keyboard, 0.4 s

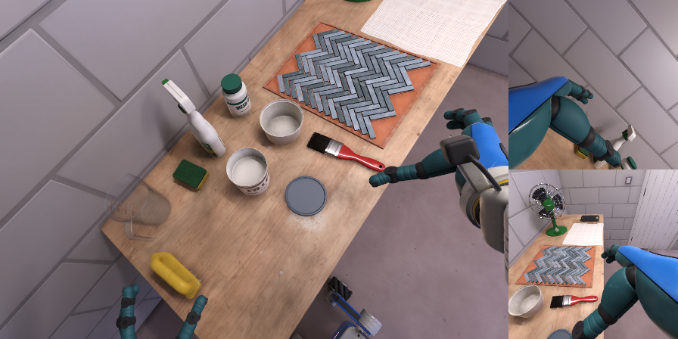R 169 361 168, -47 76 45, 79 13 60, 96, tips 15 -36 106, 21 129 107, 4 130 108. L -205 388 -41, 10 1 100, 100 0 -10, 96, tips 15 12 123, 21 -106 124, 4 -106 125. Camera 690, -16 91 38, 99 17 0

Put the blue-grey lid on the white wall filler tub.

R> a15 f41 w40 k4 q16 j4
